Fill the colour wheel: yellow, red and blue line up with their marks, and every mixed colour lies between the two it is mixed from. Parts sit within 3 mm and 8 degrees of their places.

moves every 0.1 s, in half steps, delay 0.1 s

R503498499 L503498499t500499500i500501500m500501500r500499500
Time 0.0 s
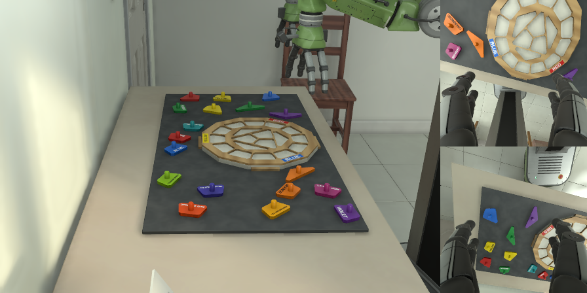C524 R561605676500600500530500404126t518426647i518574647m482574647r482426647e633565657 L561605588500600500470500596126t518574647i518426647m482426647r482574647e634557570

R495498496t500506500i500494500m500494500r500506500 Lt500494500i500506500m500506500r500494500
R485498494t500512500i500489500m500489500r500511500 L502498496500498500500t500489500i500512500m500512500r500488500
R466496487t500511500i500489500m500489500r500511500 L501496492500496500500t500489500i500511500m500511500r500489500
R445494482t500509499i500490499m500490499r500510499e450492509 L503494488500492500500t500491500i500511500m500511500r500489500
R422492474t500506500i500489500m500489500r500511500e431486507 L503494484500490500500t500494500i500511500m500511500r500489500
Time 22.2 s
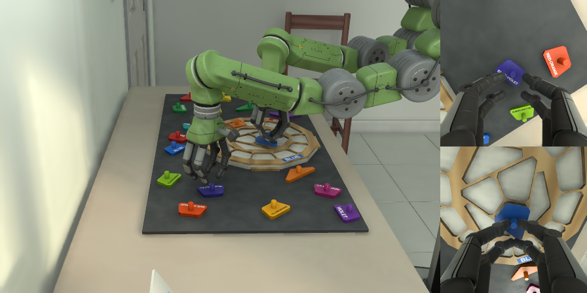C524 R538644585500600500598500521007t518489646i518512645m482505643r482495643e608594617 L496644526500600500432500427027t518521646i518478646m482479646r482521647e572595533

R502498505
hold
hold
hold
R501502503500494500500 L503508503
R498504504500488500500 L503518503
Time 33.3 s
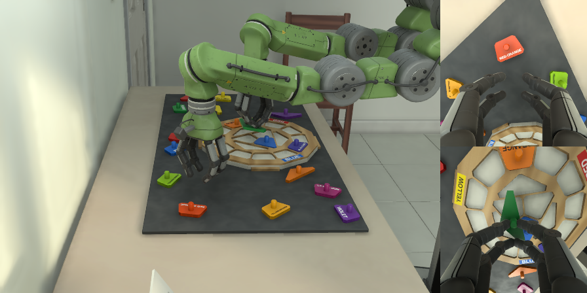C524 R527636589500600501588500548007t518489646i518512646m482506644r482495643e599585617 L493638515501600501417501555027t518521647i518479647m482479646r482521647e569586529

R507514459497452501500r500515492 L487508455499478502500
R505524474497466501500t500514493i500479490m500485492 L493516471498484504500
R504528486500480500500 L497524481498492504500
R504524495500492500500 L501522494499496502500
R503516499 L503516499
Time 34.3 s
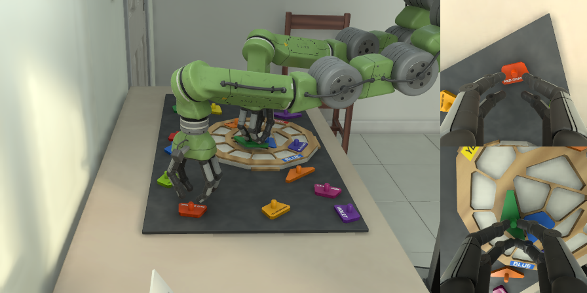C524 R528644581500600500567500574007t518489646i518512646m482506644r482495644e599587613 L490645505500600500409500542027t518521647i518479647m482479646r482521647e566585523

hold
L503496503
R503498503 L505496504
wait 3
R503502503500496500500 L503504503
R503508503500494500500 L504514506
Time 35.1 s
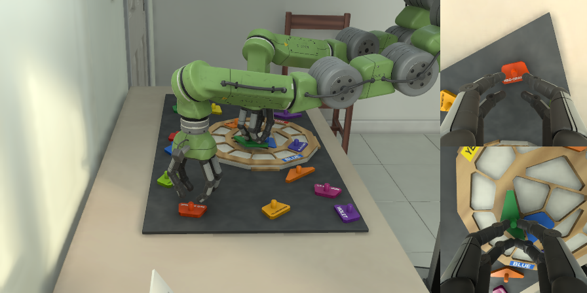C524 R528644581500600500567500574007t518489646i518512646m482506644r482495644e599587613 L490645505500600500409500542027t518521647i518479647m482479646r482521647e566585523

R503514503 L505522504
R504514502 L505524502
R502508501 L504514502
hold
hold
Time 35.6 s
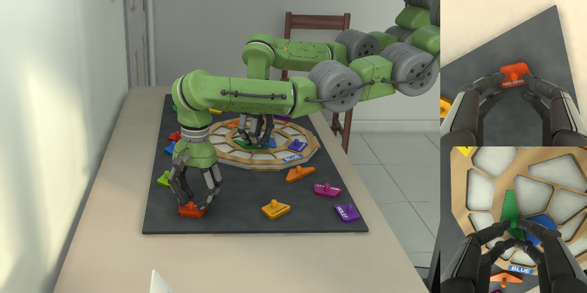C524 R528647581500600500565500576007t518489646i518512646m482506644r482495644e599589613 L490650506500600500409500542027t518521647i518479647m482479646r482521647e566587523

hold
Rt500507497i500489495m500492496r500508496 L502500501t500494500i500506500m500505501r500494500
R504496502t500501500i500499500m500499500r500501500 L502502501m500510501r500489500
Rt500499500i500501500m500501500r500499500 L502500501t500494500i500506500m500505500r500495500
Rt500499500i500501500m500501500r500499500 Lt500494500i500506500m500506500r500494500
Rt500498499i500501499m500502499r500498499 Lt500496499i500506498m500506498r500495498
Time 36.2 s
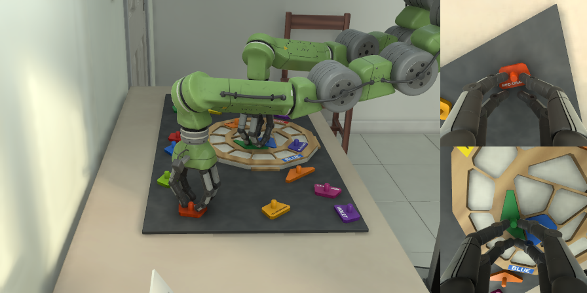C524 R528647581500600500565500576010t518487646i518514646m482507645r482494644e599589613 L490650505500600500409500542016t518515647i518484647m482486647r482514647e566587523

R501496503t500498500i500502500m500502500r500498500 Lt500488494i500517492m500519492r500482492
R501488503t500492500i500507500m500510501r500490501 Lt500485493i500522490m500521490r500479490
R503480503t500494500m500511502r500488502 L504496502t500487494i500519491m500515492r500485493
R504470502t500496500m500509502r500490502 L504490502t500486494i500521491m500516492r500485493
R504468502t500498500m500505501r500494501 L503482503
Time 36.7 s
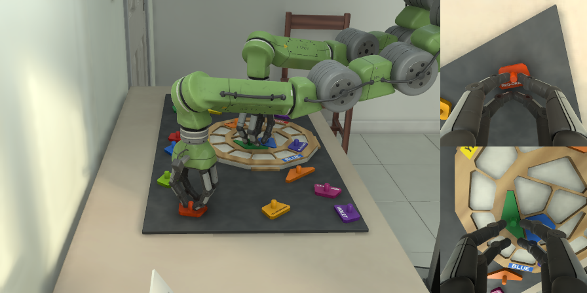C524 R528645581500600500565500576023t518480646i518519646m482516645r482485645e599588613 L490650505500600500409500542008t518511646i518488646m482495644r482505644e566587523

R501468507500498500500m500503501r500497501 L507468510i500520491m500515492
R501474518500496500500 L511458520
R499482532500492500500 L513454534500498500500t500488495i500517492m500513494r500488494
R497494547500488500500m500501500r500499500 L519456550501496498500t500489495i500516493m500512495r500489495
R494498563500484500500 L527462569501496498500t500490495i500515493m500511495r500490495
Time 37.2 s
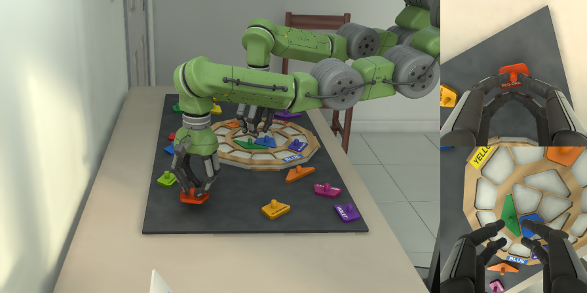C524 R528638584500600500563500578027t518478646i518521646m482521647r482479646e599584615 L491642509499600500409499541008t518511646i518488646m482495644r482506644e567587525

R493500576500482500500 L530470585498496499500m500510495
R491500586500482500500 L536482597498494499500t500490496i500514494r500491496
R489500594500482500500 L539490605501494498500
R488498595500482500500 L538496607501494498500t500489495i500516493m500512494r500489495
R488498595500482500500 L537500608
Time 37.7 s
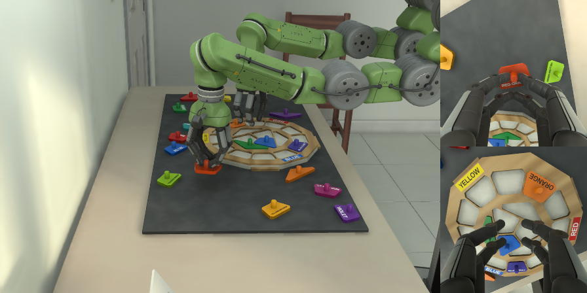C524 R525638605500600500550501587027t518478646i518521646m482521647r482479646e600584624 L499636532499600500407499537008t518512646i518488646m482495645r482506644e574591536

R488500595500482500500 L537500608501496498500i500514494m500510495r500490495
R488500595502482501500e488504538 L538498607501494498500e510504526
R487498595502484501500 L538498607501494498500
R487498595500484500500 L538500607500494500500
R488498595500482500500 L538500607
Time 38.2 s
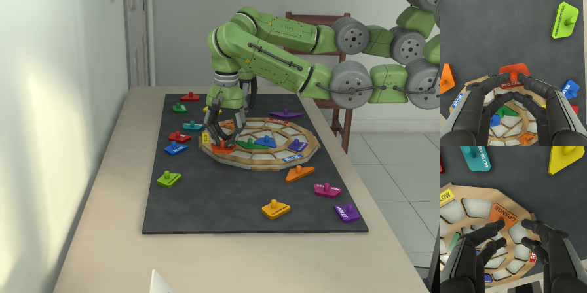C524 R521638630500600500535500594027t518478646i518521646m482521647r482479646e598584634 L508636560500600500405500532008t518512646i518488646m482495645r482506644e581595549

R488498595502482501500 L539498605502496501500
R487498595502482501500 L538496607502494501500e514496543
R487498595502482501500 L539498605501494498500
R487498595502482501500 L537500604501494498500
R487500593499482502500 L537500604
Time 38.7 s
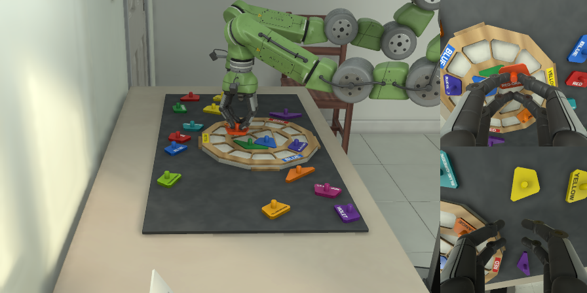C524 R516638656500600500519500598027t518478646i518521646m482521647r482478646e593579645 L518636589500600499404500528008t518512646i518488646m482495645r482506644e586595561

R487498593499482502500 L537498604502496501500
R487498593502482501500 L538498602502494501500
R488496587502484501500 L536500597502494501500
R489496578502484501500 L531502588502496501500
R493500565501484503500 L526508570503496499500
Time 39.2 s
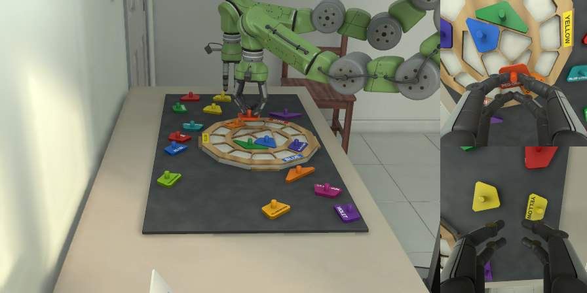C524 R512638681501600499502501600027t518478646i518521646m482521647r482478646e586573658 L527636617500600499403500523008t518512646i518488646m482495645r482506644e588595574

R493506550501486503500 L522516554503496499500
R497516531502490501500 L516524533
R498522519502494501500 L509526519500498500500
R501522507e496548505 L506522507e498502505
R503516499 L504516502
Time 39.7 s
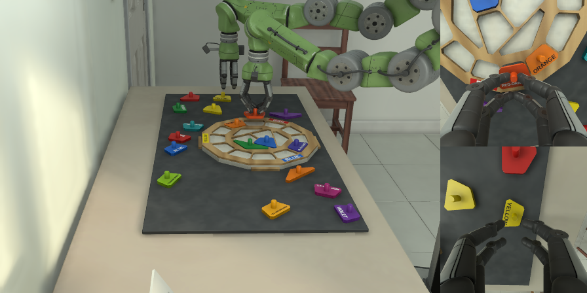C524 R510642694500600500491500600027t518478646i518521646m482521647r482478646e582571665 L531642631500600499402500520008t518512646i518488646m482495645r482506644e589596582

R504510495 L503508497502500501500
L502498496
hold
hold
hold
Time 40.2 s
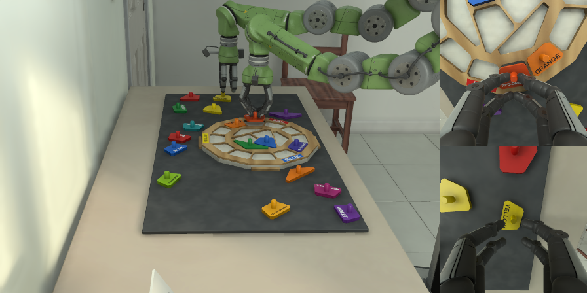C524 R510644694500600500491500600027t518478646i518521646m482521647r482478646e582577665 L532644631500600500402500520008t518512646i518488646m482495645r482506644e589597581

hold
R504498495 L502498496
R505496493 L501498494
hold
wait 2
R503506497 L501506498500498500500
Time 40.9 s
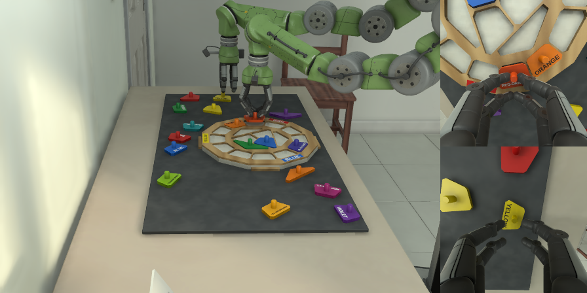C524 R510644694500600500491500600027t518478646i518521646m482521647r482478646e583577665 L531644631500600500402500520008t518512646i518488646m482495645r482506644e589597581

R503516497 L499512497500496500500
R503522497 L500516496
R503522497 L502516496
R503514497 L503510497
Li500518492m500512494r500488494
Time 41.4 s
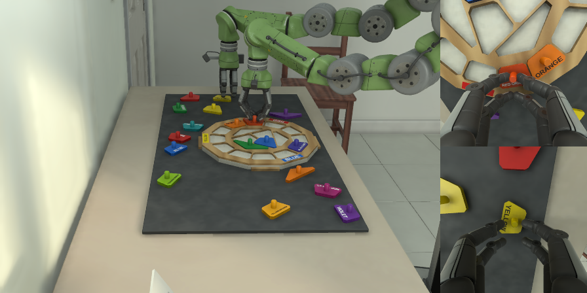C524 R510649693500600500491500600027t518478646i518521646m482521647r482478646e582579665 L531647631500600500402500518008t518511645i518487647m482495645r482506644e589598581

Lt500489495i500520490m500514492r500486493
Li500521490
Lt500488495m500515492
R503498497 L502498496i500522490r500485492
L502492496i500522489m500515492
L502488496
L503488497i500520490
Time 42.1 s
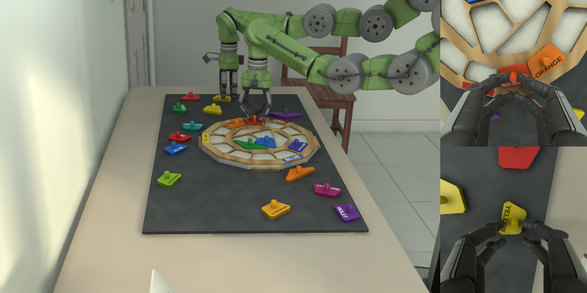C524 R510650694500600500491500600027t518478646i518521646m482521647r482478646e582580665 L531646631500600500402500518007t518511646i518488646m482495644r482506644e589598581

L503492497i500519491m500514493r500486493
hold
hold
L503502497500498500500t500488495i500518492m500513494r500488494
L505506498
L504510500i500517492
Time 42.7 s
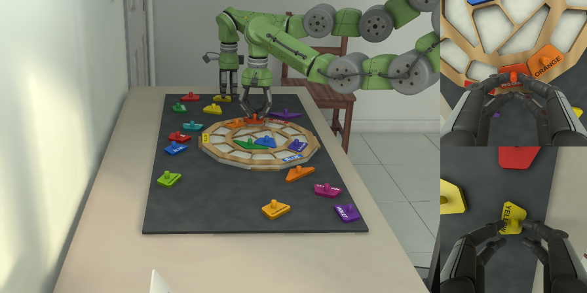C524 R510650694500600500491500600027t518478646i518521646m482521647r482478646e582580665 L531645631500600500402500518008t518511646i518488646m482495644r482506644e589597581

L504510500t500489495m500512494
L503506499i500516493r500489495
hold
hold
hold
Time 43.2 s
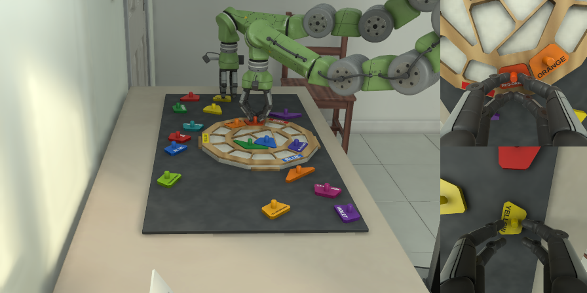C524 R510650694500600500491500600027t518478646i518521646m482521647r482478646e582580665 L532648631500600500402500517008t518512646i518488646m482495644r482506644e589598581

R503498499t500504500i500495500m500494500r500505500 L502496496t500495498i500508497m500506498r500494498
R504500502t500510500i500490500m500489500r500511500 Lt500499500i500501500m500501500r500499500
Rt500502500i500496499m500495499r500505499 Lt500501500i500499500m500499500r500501500
Rt500511496i500483493m500482493r500517493 Lt500501500i500499500m500499500r500501500
Rt500503500i500497500m500497500r500503500 Lt500502499i500498499m500498499r500502499
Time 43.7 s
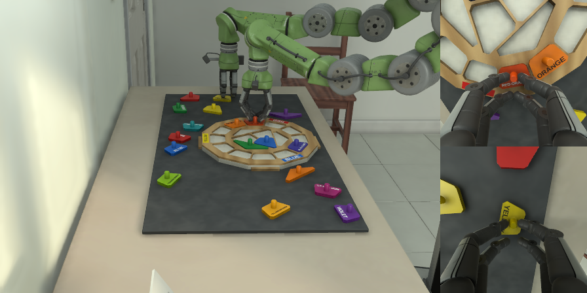C524 R510650694500600500491500600014t518484646i518514646m482513646r482486646e582580665 L531647631500600500402500517011t518513647i518486647m482493645r482507645e589598581

Rt500497501i500504502 L503496497t500503499i500498499m500497499r500503499
Rt500506497i500491496m500494497r500505498 L503488497t500508500i500492500m500489501r500510501
R503496497t500517492i500475487m500478487r500522488 L503478499t500506501i500494501m500488502r500511502
R503490497t500527486i500464478m500467478r500533478 L501470498r500509502
R502482495r500530481 L502466496t500501500m500495501r500505501
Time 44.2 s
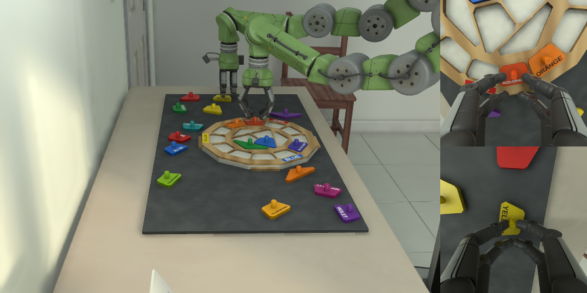C524 R510650694500600500491500600007t518487645i518510644m482505643r482494643e582579665 L532645631500600500402500517025t518521646i518480647m482483646r482517646e589598581

R503470488500504500500i500467480m500471481r500529481 L499466493500494500500i500499500r500503501
R503456479500510500500t500524487i500466479 L494472484500484500500m500498500
R503452460500518500500 L488482473500472500500
R502456442500526500500 L483494460500460500500r500501500
R501464419501534498500 L479498445500450500500
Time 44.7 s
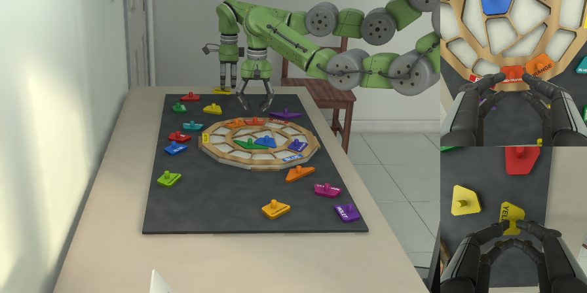C524 R510641688499600500501500600006t518488645i518510645m482504643r482495643e583578663 L530638627500600500400500502027t518521646i518479647m482479646r482521647e588595580

R499472403501538498500 L478498431500442500500
R498484390500540500500 L481498419500440500500
R499492384500540500500 L487498411500440500500
R498498381498540499500 L495498406500438500500
R497498378498540499500 L503498405498438499500
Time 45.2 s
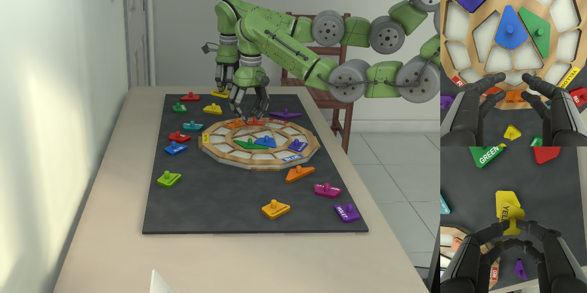C524 R509636661500600500536500593006t518488645i518510645m482504643r482495643e586582650 L524638607500600501413500450027t518521646i518479647m482479646r482522647e587599570

R496498380500540500500 L512500405498440499500
R496498380500540500500 L519500401498440499500
R495498382498540499500 L529500399498440499500
R493498381500540500500 L538498399500440500500
R493498381500540500500 L548500397498440499500
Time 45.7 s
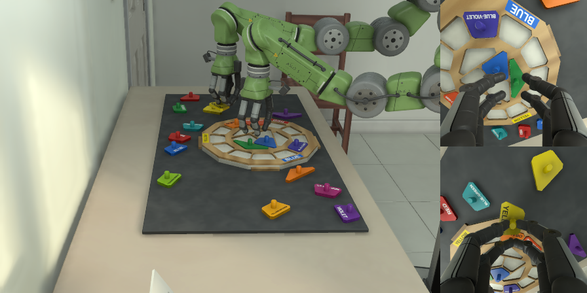C524 R507636629500600500567500574006t518488645i518510645m482504643r482495643e584585635 L529638581499600500454500411027t518521646i518479647m482479646r482522647e595604557

R494498384499540502500 L555500395499440497500
R495498393499542502500 L559500401499440497500
R495502402497540501500e491494472 L562500409498440499500e575472463
R495510421497536501500e485484460 L555504424498446499500
R496516439500532500500 L546508440498454499500
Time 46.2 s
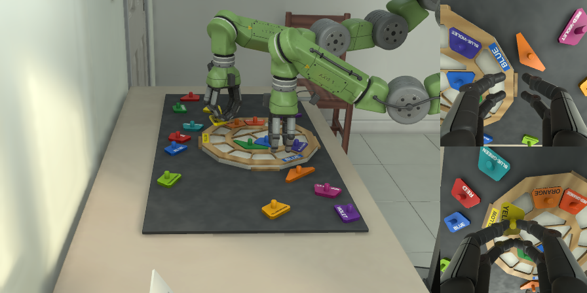C524 R505637600500600500590500545006t518488645i518510645m482504643r482495643e581583620 L544638555499600501508501400027t518521646i518479647m482479646r482522647e614602544

R498526460500522500500 L533520460499466497500
R497526477499514502500 L521526477499480497500
R500524491 L511526490498490499500
R503516499 L505518498
R504508502 L503508503
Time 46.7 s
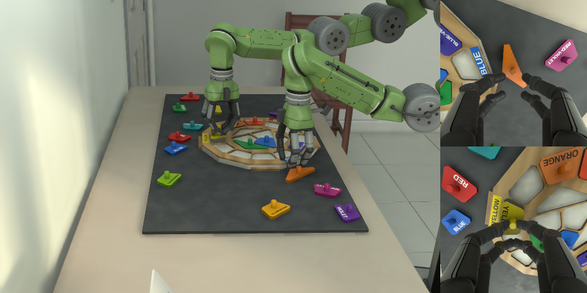C524 R504643591500600500595500531006t518488645i518510645m482504643r482495643e578580614 L550644547500600500530500405027t518521646i518479647m482479646r482522647e623606541

hold
hold
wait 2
R503498503
R504498506 L503498503
R504498506
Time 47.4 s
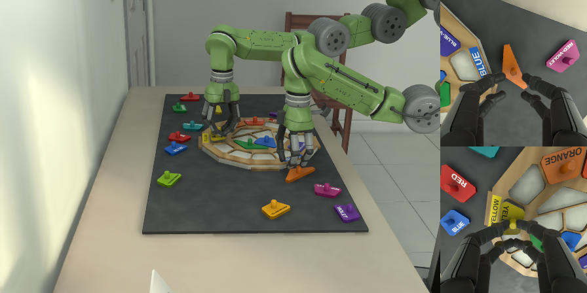C524 R504644592500600500595500531006t518488645i518510645m482504643r482495643e579581614 L550644547500600500530500405027t518521646i518479647m482479646r482522647e623606541

L503498503
hold
hold
R501504503500506500500 L502508501e500496500
R500510504500510500500 L502518501e503498499
R503514503 L504524502e504504500
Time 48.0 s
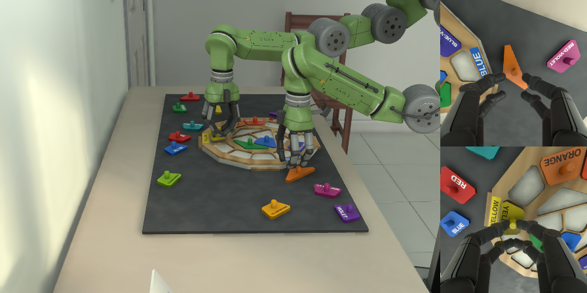C524 R504644592500600500596500529006t518488645i518510645m482504643r482495643e579581615 L550645547500600500530500405027t518521646i518479647m482479646r482522647e623606541

R504514502 L504526502
R504508502 L502516501
hold
hold
hold
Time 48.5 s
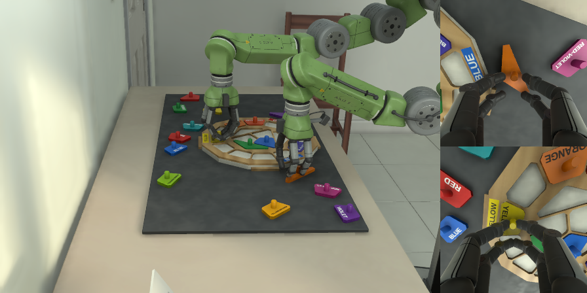C524 R504647592500600500596500527006t518488645i518510645m482504643r482495643e578582615 L550650547500600500530500405027t518521646i518479647m482479646r482522647e624608541

Rt500513494i500482492m500484492r500516492 Lt500495500i500506500m500505500r500494500
R504498502t500501500i500499500m500499500r500501500 L502500501t500490500i500511500m500511500r500489500
Rt500499500i500501500m500501500r500499500 Lt500494498i500510497m500509497r500490497
Rt500499499m500501499r500499499 Lt500499500i500502500m500501500r500498500
Rt500498499i500501499m500501499r500499499 Li500500501m500502501r500498501
R504496502t500498500i500502500m500502500r500498500 Lt500491497i500512495m500511496r500488495
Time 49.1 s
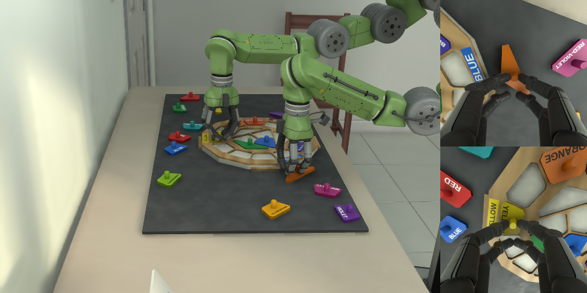C524 R504647592500600500596500527011t518486645i518513645m482506644r482492644e578582615 L550650547500600500530500405012t518515646i518487646m482487645r482512645e624608541

R502488501t500493501i500507501m500510502r500491502 Lt500481491i500528485m500527486r500473485
R502478501i500507501m500512502r500489502 Lt500474486i500537476m500534478r500466477
R504470502t500496501m500511502r500490502 L504492502m500529481r500472481
R505466504i500503501m500506502 L501484503i500535478
R503466508500498500500m500503501r500497501 L494470508m500528482
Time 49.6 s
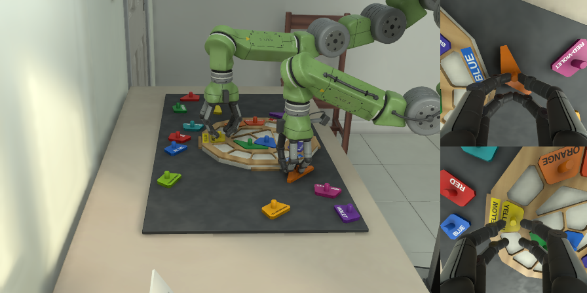C524 R504644592500600500596500527025t518479646i518520646m482518645r482482645e579582615 L550650547500600500530500405006t518512645i518490645m482495643r482504642e624608541

R503470512500494500500m500502501r500498501 L483456514500502500500
R503484523500488500500 L465454524
R504494535500482500500 L449456536500504500500
R503498547500478500500 L434464552
R501498557500476500500 L422472562500504500500
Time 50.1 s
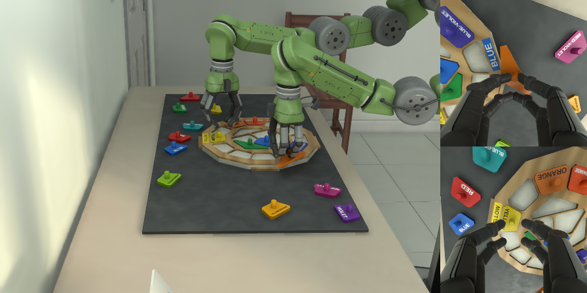C524 R504638597500600500594500535026t518479646i518521647m482521647r482479647e579581617 L542640552500600500528500404006t518512645i518490645m482495643r482504642e615601543

R501498566500474500500 L419482569500504500500e412472531
R502500571500474500500 L420490572501504503500e417474535
R503498571500474500500 L428496573501506503500e425484537
R503498571500474500500 L438498571e433486538
R502498571500474500500 L450496570501504503500
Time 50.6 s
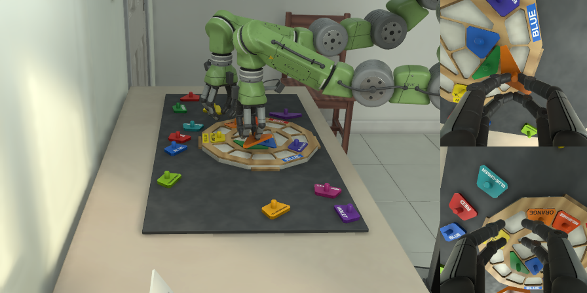C524 R504638614499600500583501556026t518479646i518521647m482521647r482479647e581584626 L521636570501600499524499403006t518512645i518490645m482495643r482504642e593594551

R502498571501474498500 L459498569501504503500
R502498571501474498500 L468500567501504503500
R501498572500474500500 L478500565503504503500i500534479r500473482
R501498572500474500500 L490500561503506503500
R502498571500474500500 L500500559501506503500
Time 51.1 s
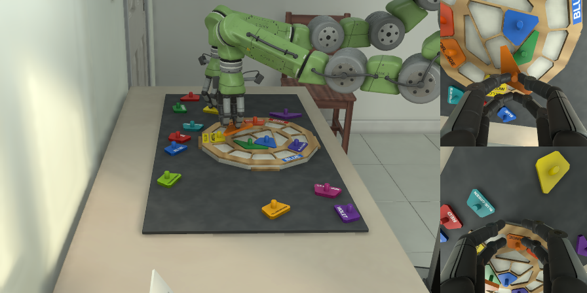C524 R503638633500600499567500574026t518479646i518521647m482521647r482479647e581583635 L510636588501600500521499402006t518512645i518490645m482495643r482504642e581589561

R502496571502474501500 L510498557
R502498571502474501500 L520500555502504501500
R501498566500474500500 L528500552502504501500
R502500560500476500500 L531504544500504500500
R502502551502478501500 L530510535500504500500
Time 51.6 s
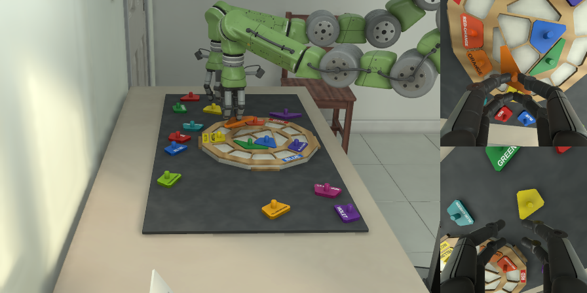C524 R503638652500600500547500588026t518479646i518521647m482521647r482479647e580581644 L513636603500600500516500401006t518512645i518490645m482495643r482504643e581589569

R502506540502480501500 L528518526502504501500
R502516525499486502500 L521524516
R501524513499492502500 L516526509500502500500
R503524503 L510524502
R503516499 L503516499
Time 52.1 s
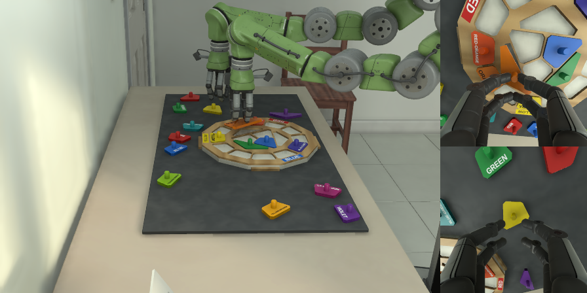C524 R502642662500600499533501594026t518479646i518521647m482521647r482479647e579580649 L519642610500600500513500401006t518512645i518490645m482495643r482504643e584593571

L501508498
hold
hold
hold
R503498499
hold
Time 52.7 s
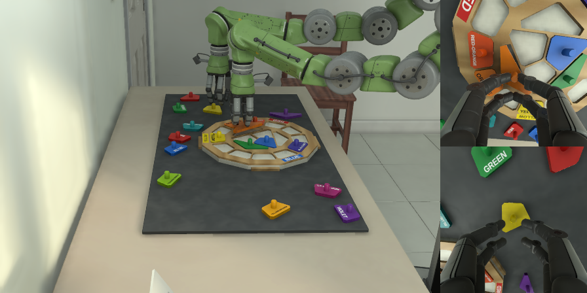C524 R502644662500600500533501594026t518479646i518521647m482521647r482479647e579581649 L519644610500600500513500401006t518512645i518490645m482495643r482504643e585594571

L502498496
L502498495
hold
hold
hold
R503502497 L503500499500506500500
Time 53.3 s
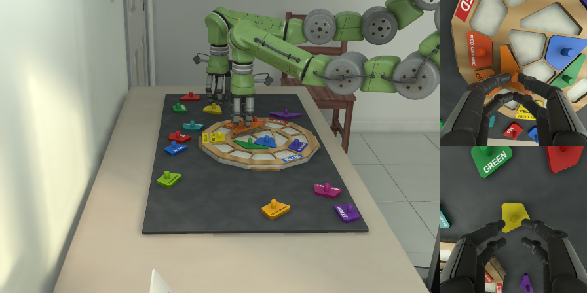C524 R502644662500600500533501594026t518479646i518521647m482521647r482479647e579581649 L519644610500600500513500401006t518512645i518490645m482495643r482504643e585594571

R503506497 L503504499500512500500
R503510497 L502508501500512500500
R503514497 L502510501500508500500t500475486i500533480m500527483
R503518497 L503512499
R503518499 L501512498
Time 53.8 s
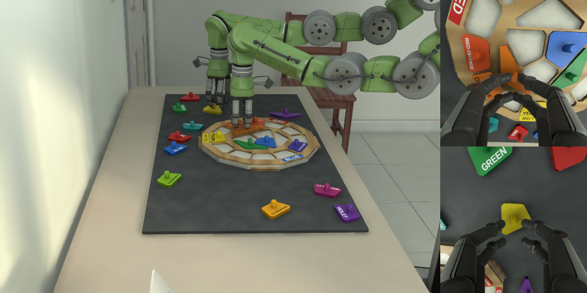C524 R502648662500600499533501595026t518479646i518521647m482521647r482479647e579582649 L519646610500600500505500400006t518512645i518489645m482495643r482504642e585595571

R504510500 L502508496
hold
R503498497 Lt500477487r500474483
hold
Rt500502500i500497500m500497500r500503500 Lt500482491i500526487m500520489r500480489
R503498499t500508500i500491500m500491500r500508500 L501498498t500494498i500509497m500507497r500493497
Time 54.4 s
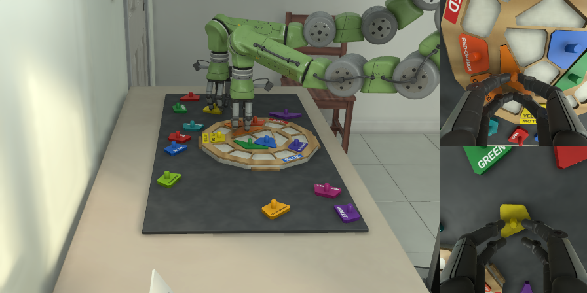C524 R502650662500600500533501594026t518479646i518521647m482521647r482479647e579583649 L519648610500600500505500400006t519511645i518489645m482495643r482504643e585596571

Rt500510500i500495500m500495500r500505500 Lt500501500i500499500m500499500r500501500
R503500499t500505500i500494500m500495500r500505500 Lt500501500
Rt500500499i500498500r500502500 Lt500501499i500499499m500499499r500501499
Rt500509495i500483493m500484493r500516493 Lt500502500i500499500m500499500r500501500
Rt500520490i500471484m500471484r500529485 L503496499t500506500i500494500m500493501r500507501
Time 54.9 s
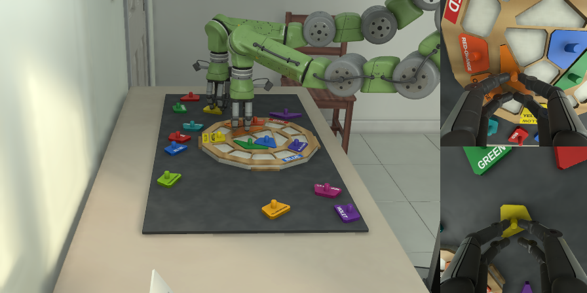C524 R502650662500600500533501594012t518487646i518514647m482514647r482486647e579583649 L519648610500600500506500400011t519514645i518486646m482492643r482507643e585595571

Rt500526486i500464477m500466478r500534478 L503488499t500507501i500492500m500490502r500511502
R505496498m500472481r500528481 L503478499t500505501m500490503r500511503
R505490498m500472482r500527482 L503470497i500497501m500493502r500508502
R503482497t500523488i500466479m500474484r500526484 L502466496m500496501
R505468493500506500500t500522488i500467480m500475484r500525484 L497466492m500497500
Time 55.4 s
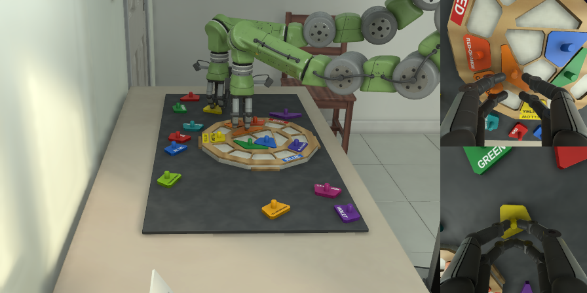C524 R502650662500600499533501594006t518489645i518512646m482505643r482495643e579583649 L519644610500600500505500400026t519521646i518479646m482481646r482518646e585594571

R506458485500514500500m500475485r500524485e498494499 L493470486499498502500r500502500e493478497
R508454471500528500500t500521489i500468481m500476485e497500497 L486480472500496504500e494486489
R512454457503544499500m500476486r500523486 L477492459500496504500
R517464442503556499500i500468482m500477486 L464498443499494506500r500501501
R518472429500562500500 L456496432499492508500
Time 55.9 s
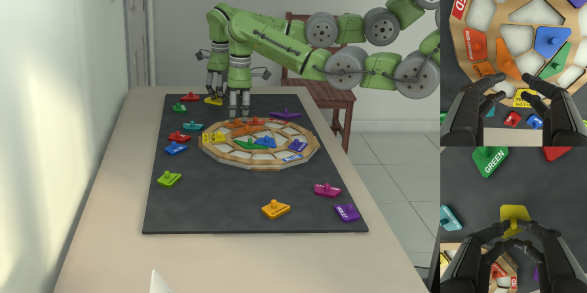C524 R504640657500600500551500586007t518489645i518512646m482505643r482495643e581583646 L515638605498600500508500400026t519521646i518479647m482479646r482521646e584591569

R521484422498564499500 L450498421500492511500
R523494418498564499500t500520490i500469482r500522487 L445498417499494513500
R522498416501566498500e511512461 L444498414499494513500e488506482
R521498417501566498500e507510459 L444496414497492512500e477500468
R520498419500566500500i500470483m500478487e507512464 L444496414497492512500e475496467
